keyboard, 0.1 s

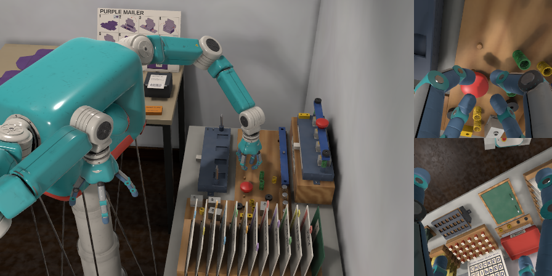R -237 886 891, 0 100 0, 98 0 20, 126, tips 0 -73 123, 72 0 123, 0 72 123, -72 0 123. L 166 1296 1479, 0 100 0, 57 0 82, 26, tips 0 19 123, 20 0 123, 0 -20 123, -20 0 123. Base. Camera 1388, 1 62 78, 100 -1 0

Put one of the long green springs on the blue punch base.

L> d14 r2 s9 e2 x1
